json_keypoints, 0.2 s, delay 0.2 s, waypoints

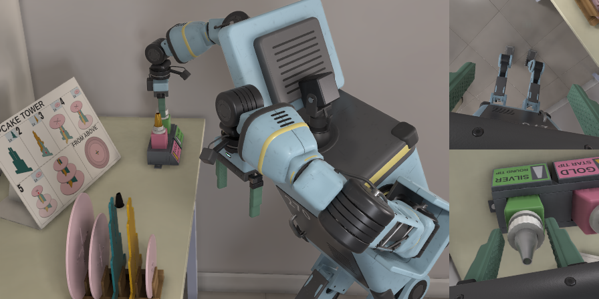R 121 -765 125, 0 2 -100, 47 89 2, 50. L 363 47 345, 0 0 -100, 0 -100 0, 110. Base. Camera 969 937 1096, -47 -72 -51, -84 54 0
{"right": {"points": [120.7, -766.6, 244.9, 104.7, -795.7, 124.4, 137.2, -733.7, 125.5]}, "left": {"points": [362.7, 46.7, 464.7, 362.8, -18.4, 344.7, 362.7, 111.6, 344.7]}, "base": [0.0, 0.0, 0.000]}

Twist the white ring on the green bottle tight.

{"right": {"points": [122.4, -765.2, 246.1, 122.1, -798.4, 125.5, 122.6, -728.4, 126.6]}, "left": {"points": [362.7, 47.1, 464.9, 362.8, -18.0, 344.9, 362.7, 112.0, 344.8]}, "base": [-0.1, 0.2, 0.000]}
